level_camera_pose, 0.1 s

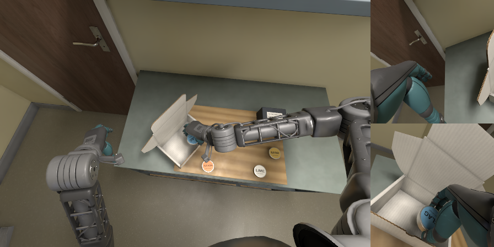R 37 685 203, 1 100 -1, -73 1 68, 51, tips 15 13 124, 24 79 126, 7 78 125, -10 42 56. L -253 542 133, 0 100 0, 36 0 -93, 96, tips 15 12 123, 21 -106 124, 4 -106 125, -13 -107 122. Base. Camera 815, 0 93 37, 100 0 0
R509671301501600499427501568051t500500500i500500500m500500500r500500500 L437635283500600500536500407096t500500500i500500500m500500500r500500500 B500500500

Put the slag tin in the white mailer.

R500671302500600500436500576036t501515498i499491499m500493499
